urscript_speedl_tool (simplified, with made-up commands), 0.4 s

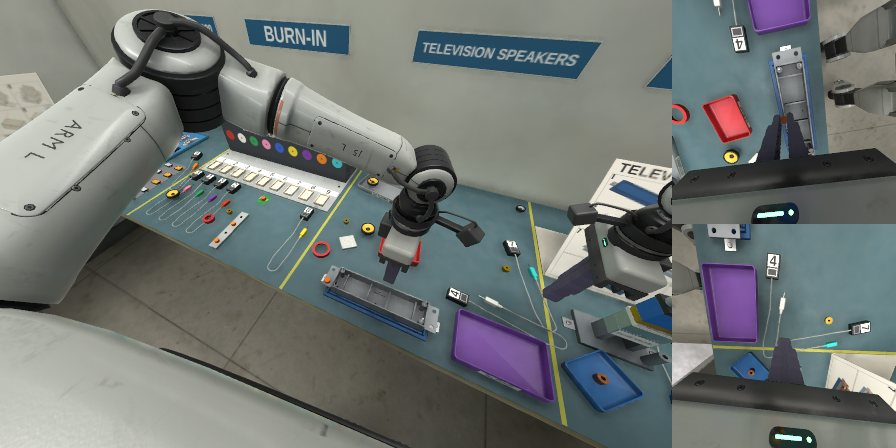R 436 426 200, 0 100 0, 52 -1 85, 0. L 121 435 250, 0 100 0, -46 0 -89, 11. Base. Camera 528, 0 74 67, 100 0 0

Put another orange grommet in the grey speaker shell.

right: speedl(in_tool([0.000, 0.000, 0.000, 0.00, 0.00, 0.00]), a=5)
right: rq_move(255)
left: speedl(in_tool([0.220, 0.011, 0.002, 0.00, 0.00, 0.00]), a=5)
left: rq_move(239)
set_base([0.000, 0.000, 0.000])
